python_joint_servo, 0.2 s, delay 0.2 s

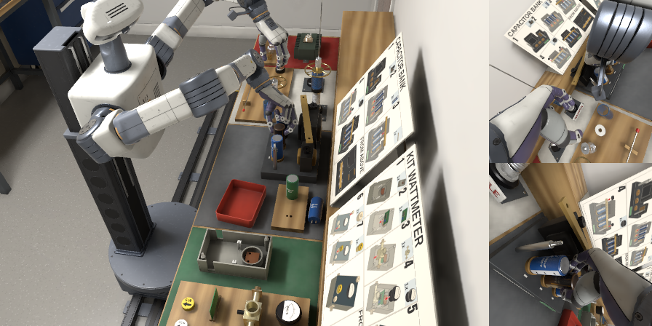R joints 118 -2 -111 92 79 -95 80, 524 22 101, 0 -51 -86, 100 0 0, 29, tips 15 24 124, 24 67 125, 6 67 125, -10 40 63, -21 39 57. L joints 136 70 -110 118 104 -68 17, 469 252 204, 0 0 -100, -85 53 0, 51, tips 15 -14 124, 24 -80 126, 7 -79 125, -10 -40 66, -21 -39 60. Torso joints 546. Base. Camera 673 -1025 986, -18 70 -69, 98 19 -7
right.servo_j([2.059, -0.043, -1.930, 1.612, 1.385, -1.655, 1.395])
right.gripper.move(0.029)
right.move_thumb(0.015, 0.024, 0.124)
right.move_index(0.024, 0.067, 0.125)
right.move_middle(0.006, 0.067, 0.125)
right.move_ring(-0.010, 0.040, 0.063)
right.move_little(-0.021, 0.039, 0.057)
left.servo_j([2.374, 1.224, -1.929, 2.058, 1.818, -1.182, 0.292])
left.gripper.move(0.051)
left.move_thumb(0.015, -0.014, 0.124)
left.move_index(0.024, -0.080, 0.126)
left.move_middle(0.007, -0.079, 0.125)
left.move_ring(-0.010, -0.040, 0.066)
left.move_little(-0.021, -0.039, 0.060)
torso.move(0.546)
base.move(0.000, 0.000, 0.000)

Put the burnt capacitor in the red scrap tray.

right.servo_j([2.040, -0.033, -1.900, 1.614, 1.363, -1.685, 1.387])
right.gripper.move(0.014)
right.move_thumb(0.017, 0.044, 0.118)
right.move_index(0.022, 0.056, 0.122)
right.move_middle(0.006, 0.056, 0.121)
right.move_ring(-0.010, 0.040, 0.059)
right.move_little(-0.021, 0.039, 0.054)
left.servo_j([2.375, 1.226, -1.928, 2.061, 1.817, -1.182, 0.293])
left.move_thumb(0.015, -0.013, 0.124)
